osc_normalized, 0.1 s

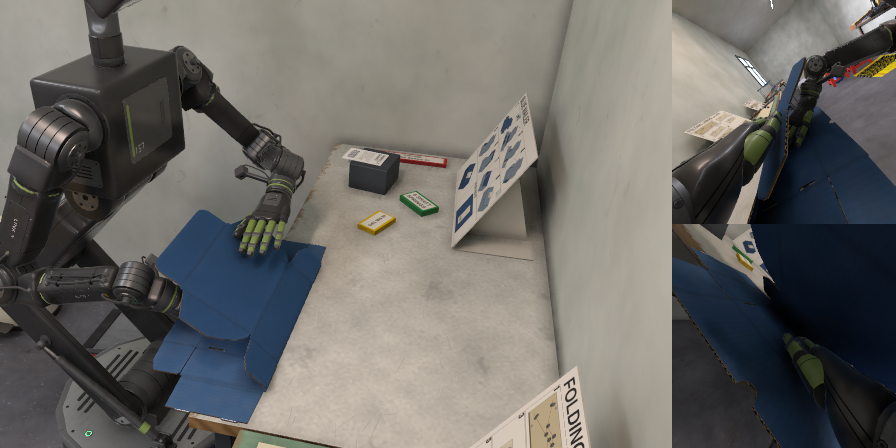R 354 -205 738, 27 13 -95, 83 47 30, 30, tips 56 104 75, 27 144 97, 4 154 101, -18 144 97, -40 123 85. L 365 -49 838, 6 -43 -90, -10 89 -43, 27, tips 50 -105 74, 26 -140 101, 5 -154 102, -17 -145 97, -39 -121 87. Base. Camera 849 -1096 1614, -25 82 -52, 95 31 4

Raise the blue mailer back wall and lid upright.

[0.000, 0.000, 0.000, 0.000, 0.000, 0.000, 0.68, 0.000, 0.000, 0.000, 0.000, 0.000, 0.000, 0.000, 0.000, 0.000, 0.000, 0.000, 0.000, 0.000, 0.000, 0.000, 0.133, -0.002, 0.054, -0.033, 0.000, 0.000, 0.43, 0.006, -0.002, 0.004, 0.000, 0.000, 0.000, 0.000, 0.000, 0.000, 0.000, 0.000, 0.000, 0.000, 0.000, 0.000, 0.000, 0.000, 0.000]
